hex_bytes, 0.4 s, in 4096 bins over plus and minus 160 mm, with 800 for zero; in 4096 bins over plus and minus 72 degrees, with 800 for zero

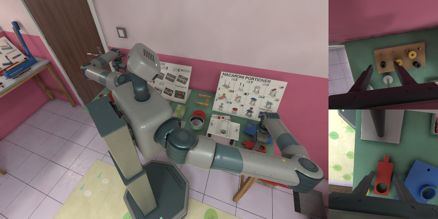R 505 962 559, 0 100 0, 39 0 92, 66. L -459 930 1322, 0 100 0, 92 0 -39, 71. Base. Camera 987, -5 73 69, 100 7 0

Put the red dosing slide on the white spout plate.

7F88068028057FF7FFCCA800800800800800800711800800800
